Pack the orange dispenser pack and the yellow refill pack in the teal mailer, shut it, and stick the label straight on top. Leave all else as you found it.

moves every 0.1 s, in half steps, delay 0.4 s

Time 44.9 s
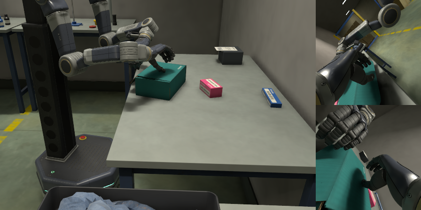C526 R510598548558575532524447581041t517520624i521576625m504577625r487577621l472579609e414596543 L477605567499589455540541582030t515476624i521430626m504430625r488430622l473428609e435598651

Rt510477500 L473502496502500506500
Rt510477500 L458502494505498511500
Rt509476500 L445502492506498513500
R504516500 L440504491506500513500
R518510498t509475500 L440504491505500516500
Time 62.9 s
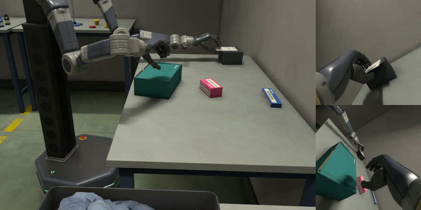C526 R504587528556576532525447581044t515517625i521576625m504576625r487577621l472579609e420591533 L584606651582558500442582500018t515471624i521437626m504438626r488437622l473434609e451590641

Lt500496500i500506500m500505500r500506500l500504500
Lt500495500m500501499r500505500l500504500
Lt500497499i500502499m500502499r500505500l500505500
Lt501493497i499504498m500503498r500506500l500509500
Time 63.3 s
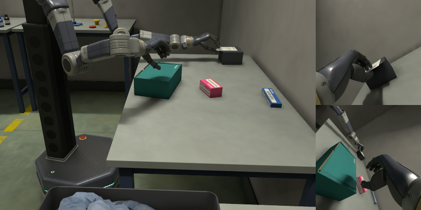C526 R504587528557576532525447581044t515517625i521576625m504576625r487577621l472579609e420591533 L584606651582558500442582500006t515466624i521445626m504445626r488443622l473439609e451590641

Lt501488496i499507497m500505498
Lt502485495i499509497m500506498r500503499
Lr501504498
Lr501505498
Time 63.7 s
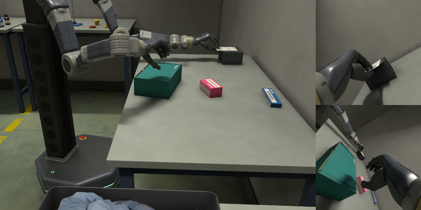C526 R504587528557576532525447581044t515517625i521576625m504576625r487577621l472579609e420591533 L584606651582557500443582500003t515465625i521447626m504446626r488449622l473445609e451590641

Lr501504498
hold
Lr501504498
hold
